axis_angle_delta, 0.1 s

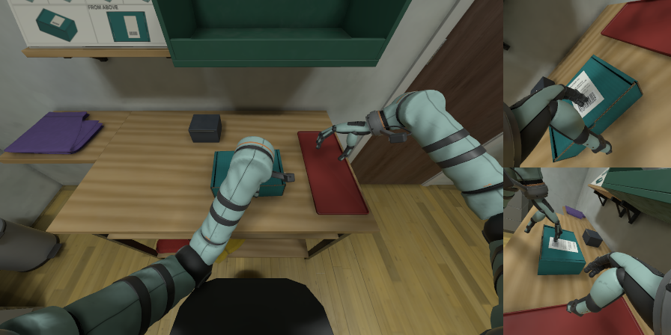R 511 -238 937, -22 28 -94, 61 79 9, 58, tips 13 4 105, 18 75 106, 3 75 106. L 437 -12 880, -15 0 -99, -99 -5 15, 78, tips 13 6 104, 18 -85 105, 4 -84 105. Base. Head 0 43. Camera 167 -2 1314, 60 0 -80, 0 -100 0

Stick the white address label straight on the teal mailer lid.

right position: 0.0 0.0 0.0; rotation: -0.93 0.38 -0.04 0.1; gripper: 5.9; thumb: 0.0 0.0 0.0; index: 0.0 -0.1 0.0; middle: 0.0 0.0 0.0
left position: -0.1 0.2 -0.1; rotation: -0.13 -0.43 -0.89 3.4; gripper: 7.8; thumb: 0.0 0.0 0.0; index: 0.0 0.0 0.0; middle: 0.0 0.0 0.0
